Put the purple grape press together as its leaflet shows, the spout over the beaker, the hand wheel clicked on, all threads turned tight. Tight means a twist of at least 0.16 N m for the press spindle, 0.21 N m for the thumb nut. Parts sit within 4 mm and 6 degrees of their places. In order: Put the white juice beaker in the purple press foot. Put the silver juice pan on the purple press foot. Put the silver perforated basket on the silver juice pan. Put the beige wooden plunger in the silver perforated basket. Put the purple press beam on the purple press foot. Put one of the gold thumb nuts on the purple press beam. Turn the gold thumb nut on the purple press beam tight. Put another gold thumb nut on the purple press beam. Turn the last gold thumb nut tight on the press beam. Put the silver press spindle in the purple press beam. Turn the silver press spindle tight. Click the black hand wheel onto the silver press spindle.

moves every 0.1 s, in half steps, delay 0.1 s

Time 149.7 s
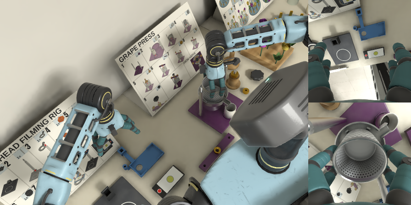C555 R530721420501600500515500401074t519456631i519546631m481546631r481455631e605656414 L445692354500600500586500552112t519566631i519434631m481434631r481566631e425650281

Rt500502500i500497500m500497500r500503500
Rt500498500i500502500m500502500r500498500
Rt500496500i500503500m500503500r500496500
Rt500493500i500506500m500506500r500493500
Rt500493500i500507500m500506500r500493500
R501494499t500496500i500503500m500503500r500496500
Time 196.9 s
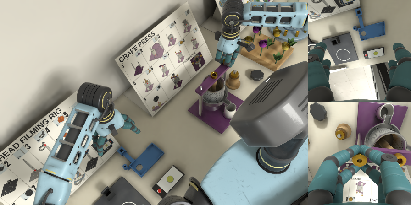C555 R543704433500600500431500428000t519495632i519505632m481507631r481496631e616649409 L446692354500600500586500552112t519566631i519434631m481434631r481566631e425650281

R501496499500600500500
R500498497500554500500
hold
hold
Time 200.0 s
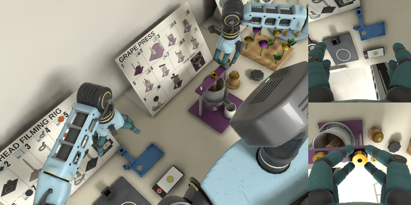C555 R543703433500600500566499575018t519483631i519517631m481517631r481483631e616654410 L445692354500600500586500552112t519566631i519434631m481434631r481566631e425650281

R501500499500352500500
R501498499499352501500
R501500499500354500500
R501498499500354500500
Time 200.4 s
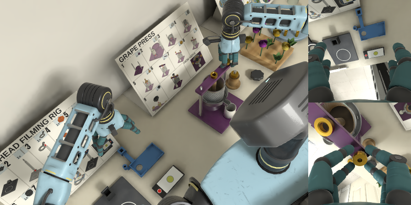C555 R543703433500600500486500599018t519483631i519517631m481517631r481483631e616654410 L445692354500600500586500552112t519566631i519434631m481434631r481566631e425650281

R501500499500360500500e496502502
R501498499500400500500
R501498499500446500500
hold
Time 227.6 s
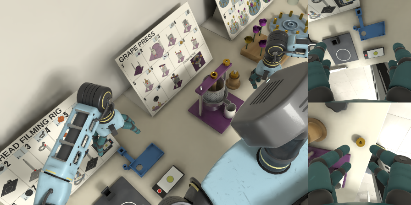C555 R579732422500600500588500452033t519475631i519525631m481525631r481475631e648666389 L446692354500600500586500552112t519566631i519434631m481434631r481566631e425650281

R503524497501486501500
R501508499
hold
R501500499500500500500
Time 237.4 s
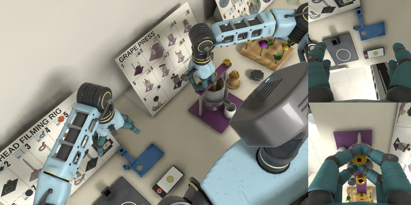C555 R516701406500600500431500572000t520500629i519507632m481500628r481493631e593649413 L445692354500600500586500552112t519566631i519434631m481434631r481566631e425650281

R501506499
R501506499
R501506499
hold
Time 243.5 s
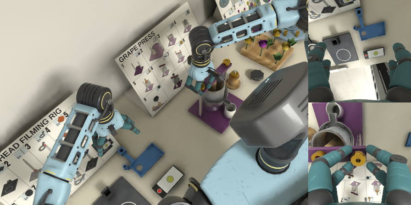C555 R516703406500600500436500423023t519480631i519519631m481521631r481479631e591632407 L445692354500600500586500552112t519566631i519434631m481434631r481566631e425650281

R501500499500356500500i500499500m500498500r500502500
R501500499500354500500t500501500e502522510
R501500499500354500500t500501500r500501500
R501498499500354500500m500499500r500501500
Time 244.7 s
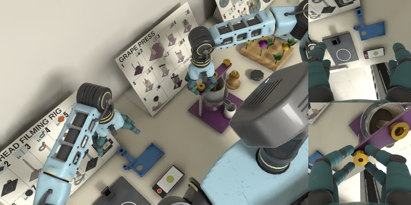C555 R516703406500600500593500536018t519483631i519517631m481517631r481483631e592645412 L445692354500600500586500552112t519566631i519434631m481434631r481566631e425650281

R503498500500356500500
R503498500500354500500
R501500499499354501500
R503500500500354500500e499516504
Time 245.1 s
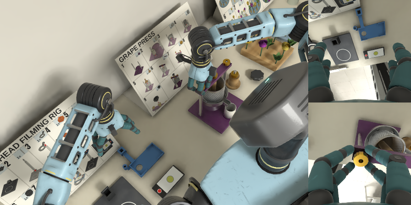C555 R516703406500600500545500589017t519483631i519517631m481517631r481483631e592647413 L445692354500600500586500552112t519566631i519434631m481434631r481566631e425650281

R501500499500354500500
R501500499500354500500
R501500499500354500500e496508502
R503500500500356500500
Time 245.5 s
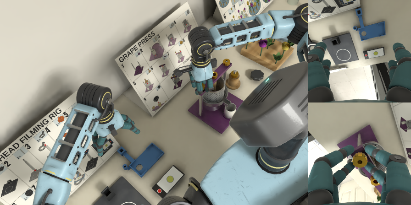C555 R516704406500600500463500593017t519483631i519517631m481517631r481483631e592649413 L445692354500600500586500552112t519566631i519434631m481434631r481566631e425650281

R503498500500356500500
R504498498499366499500
R503500497499406499500
R501500499500450500500
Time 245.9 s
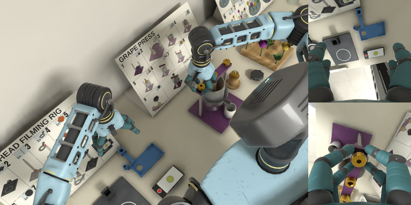C555 R516703406500600500405500532017t519483631i519517631m481517631r481483631e592652414 L445692354500600500586500552112t519566631i519434631m481434631r481566631e425650281

hold
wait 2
Ri500499500m500499500r500502500
R506498500500500500500t500504500i500495500m500496500r500506500
Ri500495500
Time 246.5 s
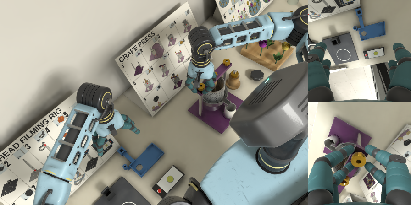C555 R516703406500600500403500525017t519483631i519517631m481517631r481483631e592652414 L445692354500600500586500552112t519566631i519434631m481434631r481566631e425650281

R506498500t500504500i500495500m500496500r500506500
Rt500504500i500495500m500496500r500506500
Rt500504500i500495500m500496500r500506500
R503500500500506500500t500504500i500495500m500496500r500506500
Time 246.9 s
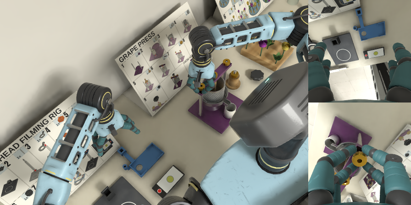C555 R517703406500600500403500524007t519488631i519511631m481512631r481490631e593652414 L445692354500600500586500552112t519566631i519434631m481434631r481566631e425650281

R501500499500546500500t500505500i500495500m500495500
R501500499500590500500t500505500m500495500e499492499
R501500499500624500500m500495500
R501498499500638500500t500503498i500494497m500495498r500506497
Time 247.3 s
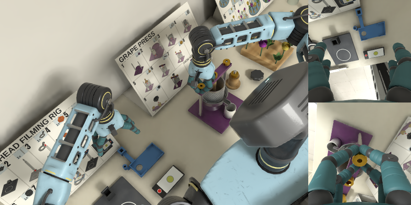C555 R517703406500600500411500545000t519493631i519507632m481509631r481494632e593652414 L445692354500600500586500552112t519566631i519434631m481434631r481566631e425650281

R501500499500644500500t500508496i500487494m500489494r500512494e503486497
R503500497500646500500t500512494i500482490m500483491r500518490
R503498497501646501500i500482491r500519491
R503498497501646501500e501482496
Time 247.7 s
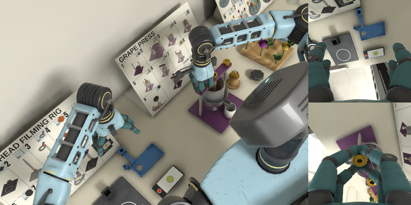C555 R517704406500600500471500596000t519494631i519505631m481507631r481495631e593649413 L445693354500600500586500552112t519566631i519434631m481434631r481566631e425650281

R501498499500646500500r500518491
R503498500500646500500
R503498500500646500500
R503498500501644501500e500482494
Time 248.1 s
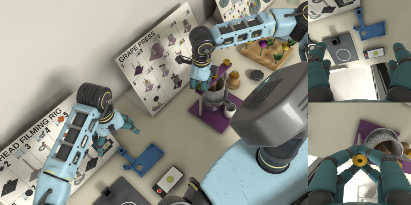C555 R517704406500600500553500585000t519494631i519505631m481507631r481496631e593647413 L445692354500600500586500552112t519566631i519434631m481434631r481566631e425650281

R503498497501644501500
R503498497500646500500
R503498497500646500500
R504498498500646500500e496480493
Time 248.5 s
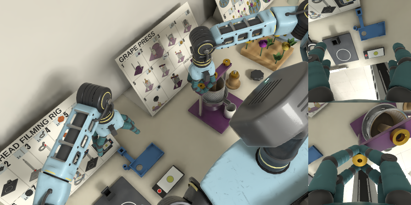C555 R516704406500600500598500518000t519494631i519505631m481507631r481496631e593644412 L445693354500600500586500552112t519566631i519434631m481434631r481566631e425650281

R503498497500646500500
R503498497500646500500
R503498500500646500500
R503498500500644500500e493476490
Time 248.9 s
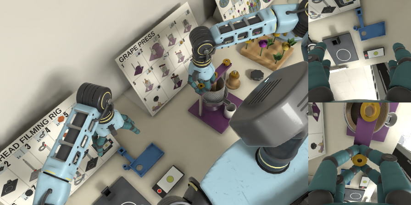C555 R517704406500600500578500438000t519494631i519505631m481505630r481499631e593641411 L445692354500600500586500552112t519566631i519434631m481434631r481566631e425650281

R501498499500644500500
R504498498500646500500
R503498497500646500500
R503496497500646500500
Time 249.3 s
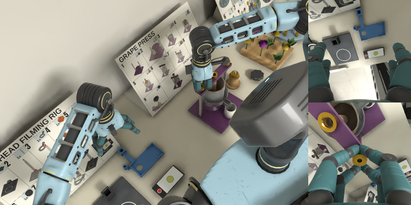C555 R516704406500600500506500400000t519494631i519505631m481505630r481499630e592637409 L445692354500600500586500552112t519566631i519434631m481434631r481566631e425650281

R503496497500646500500e492472485
R503496497500638500500
R503496497500598500500
R503498497500554500500
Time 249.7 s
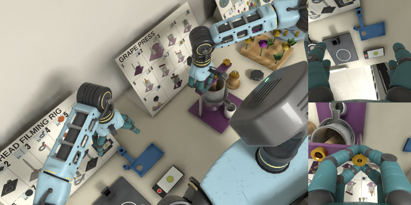C555 R517704406500600500430500429000t519494631i519505631m481506631r481499631e592633407 L445693354500600500586500552112t519566631i519434631m481434631r481566631e425650281

hold
hold
hold
hold
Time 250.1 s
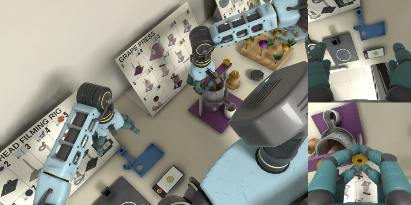C555 R517704406500600500415500447000t519494631i519505631m481506631r481499630e591631406 L445692354500600500586500552112t519566631i519434631m481434631r481566631e425650281

R503496497500498500500t500509495i500485492m500487493r500512493
Rt500501498i500496496m500496497r500501497
Rt500492500i500508499m500507500r500488500
R503496497500492500500t499490501i500512500m500511501r500484501
R503496497500454500500i500513501m500513502r500483502
R504500498500408500500t500496500i500510501m500508501r500487501
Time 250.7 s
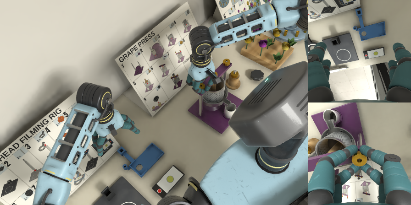C555 R517703406501600500416500446007t519487631i519510630m481510630r481491630e591631406 L445692354500600500586500552112t519566631i519434631m481434631r481566631e425650281

R503500500499374501500i500503500m500503500r500494500
R501500501499360501500r500499500
R503500500500356500500r500502500e503522511
R501500499500356500500i500499500r500503500
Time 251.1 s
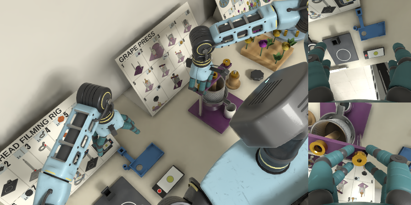C555 R517703406500600500462500407019t519483631i519518631m481518631r481480631e592635408 L445692354500600500586500552112t519566631i519434631m481434631r481566631e425650281

R503500497500356500500r500502500
R501500499500356500500
R503500500500354500500
R503498500501354501500e502518507
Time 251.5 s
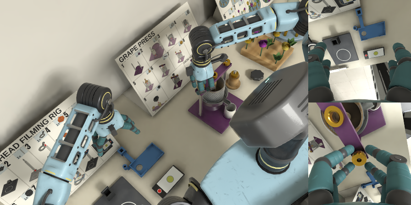C555 R517703406501600500543500410018t519483631i519517631m481517631r481483631e592639410 L445692354500600500586500552112t519566631i519434631m481434631r481566631e425650281

R503498500500354503500
R503500497500354500500
R501500499500354500500
R501500499500356500500e497518506
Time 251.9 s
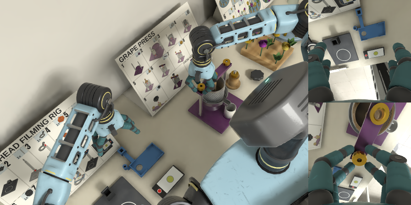C555 R517703406500600500596500473018t519483631i519517631m481517631r481483631e593642411 L445692354500600500586500552112t519566631i519434631m481434631r481566631e425650281

R501498499499356501500
R503500500499356501500
R503500500500354500500e502514504
R503500500500354500500
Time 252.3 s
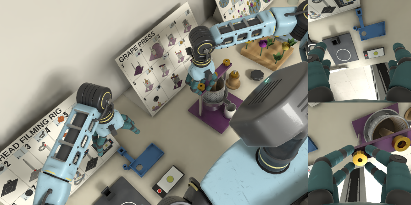C555 R517703406500600500584500554018t519483631i519517631m481517631r481483631e593646412 L445692354500600500586500552112t519566631i519434631m481434631r481566631e425650281

R501498499500354500500
R501498499500354500500
R503500497499354501500e502516504
R504500498499356501500
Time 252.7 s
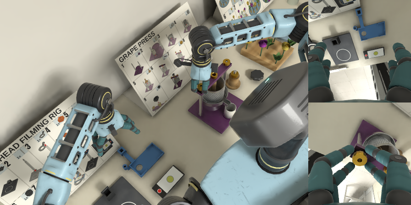C555 R517703406500600500515500599018t519483631i519517631m481517631r481483631e593648413 L445692354500600500586500552112t519566631i519434631m481434631r481566631e425650281

R503500500500356500500
R503500500500354500500
R501498499500354500500e496508502
R501500499500362500500
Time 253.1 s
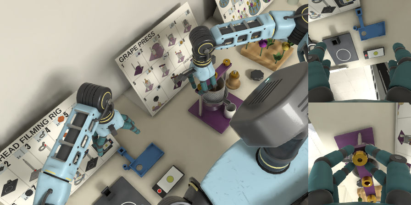C555 R517703406500600500437500577018t519483631i519517631m481517631r481483631e593651414 L445692354500600500586500552112t519566631i519434631m481434631r481566631e425650281

R501498499500402500500
R501498499500446500500
hold
hold
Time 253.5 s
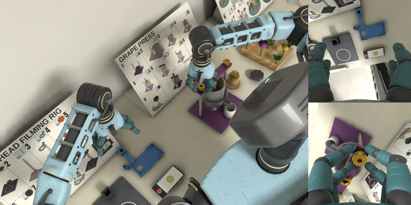C555 R517703406500600500403500525018t519483631i519517631m481517631r481483631e593652414 L445692354500600500586500552112t519566631i519434631m481434631r481566631e425650281

hold
hold
Rt500504500i500495500m500495500r500505500
R503502497
Rt500504500i500495500m500495500r500505500
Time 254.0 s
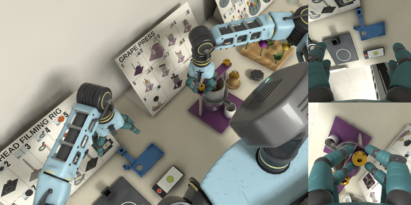C555 R517703406500600500403500523016t519484631i519516631m481517631r481484631e593652414 L445692354500600500586500552112t519566631i519434631m481434631r481566631e425650281

Rt500504500i500495500m500495500r500505500
R503500500t500504500i500495500m500495500r500505500
R503498500500506500500t500504500i500495500m500495500r500501500
R503498500500546500500t500504500i500495500m500497500
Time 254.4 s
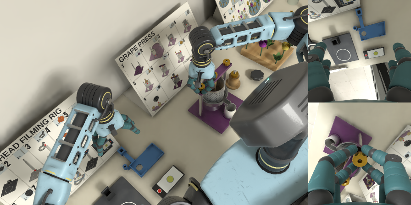C555 R517704406500600500403500523004t519490631i519510631m481511631r481489631e593652414 L445692354500600500586500552112t519566631i519434631m481434631r481566631e425650281

R501498499500592500500t500504500i500495500m500501500
R501498499500626500500t500501500i500498499m500497499r500504499
R503500500501640501500t500504497i500492496m500490495r500510496e500486497
R503500500501644501500t500508495i500487492m500483492r500515493
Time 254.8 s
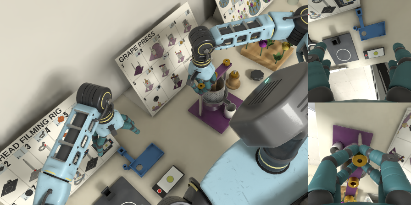C555 R517703406500600500420500560000t519492631i519506631m481510632r481490631e593651414 L445692354500600500586500552112t519566631i519434631m481434631r481566631e425650281

R504498498501646501500t500509495i500485492m500482491r500516492
R503498497500646500500
R503496500500646500500i500487493m500487493e498482496
R503496500500646500500
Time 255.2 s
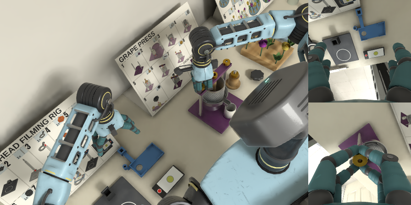C555 R517704406500600500491500600000t519493630i519505630m481505630r481493630e593649413 L445693354500600500586500552112t519566631i519434631m481434631r481566631e425650281

R504496498501646501500
R504496498501646501500
R504498498500646500500e500482494
R504496498500646500500
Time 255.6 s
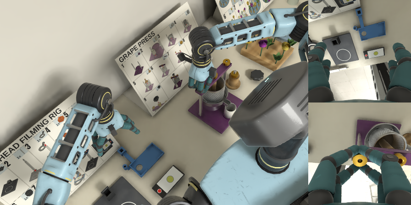C555 R516704406500600500569500573000t519493630i519505630m481505630r481493630e593647413 L445693354500600500586500552112t519566631i519434631m481434631r481566631e425650281

R504496498500646500500
R503496497500646500500
R503496497500646500500e496480493
R503496497500646500500
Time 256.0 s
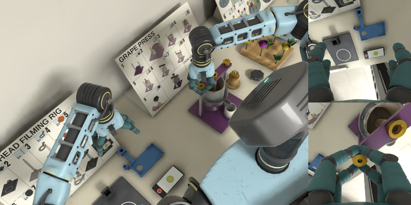C555 R516704406500600500600500496000t519493630i519505630m481505630r481493630e593644412 L445693354500600500586500552112t519566631i519434631m481434631r481566631e425650281

R503496497500646500500
R503496497500646500500
R503496497500646500500e495476490
R503496497500646500500
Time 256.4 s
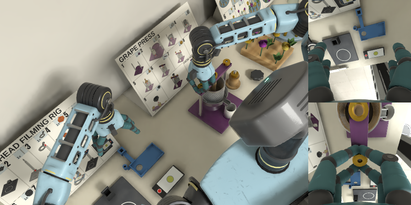C555 R517704406500600500564500423000t519493630i519504630m481505630r481493630e593641411 L445692354500600500586500552112t519566631i519434631m481434631r481566631e425650281

R503496497500646500500
R503496497500646500500
R503496497500646500500
R503496497500646500500e493472488
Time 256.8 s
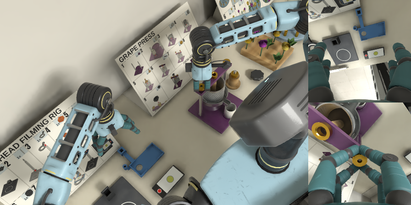C555 R517704406500600500484500401000t519493630i519504630m481505630r481493630e593637409 L445692354500600500586500552112t519566631i519434631m481434631r481566631e425650281

R503496497500638500500
R501496499500598500500
R501496499500554500500
hold
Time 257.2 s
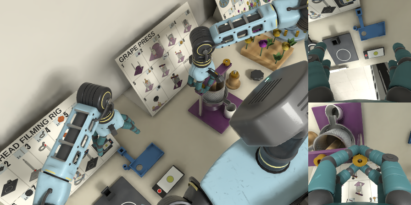C555 R517704406500600500420500440000t519493630i519504630m481505630r481493630e592632407 L445692354500600500586500552112t519566631i519434631m481434631r481566631e425650281

hold
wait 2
Rt500507497i500489494m500489494r500512494
Rt500500499i500498498m500498498r500503498
Rt500492501i500509501m500508501r500493501
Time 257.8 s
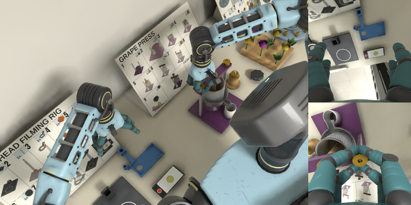C555 R517704406500600500415500448000t519493630i519505630m481505630r481493630e591632407 L445692354500600500586500552112t519566631i519434631m481434631r481566631e425650281

R501496499500492500500t499490501i500512501m500511501r500490501
R500496497500454500500i500513501m500512501r500490501
R501498496500408500500i500511501m500511502r500494501
R503500497500376500500i500504500m500504500r500498500
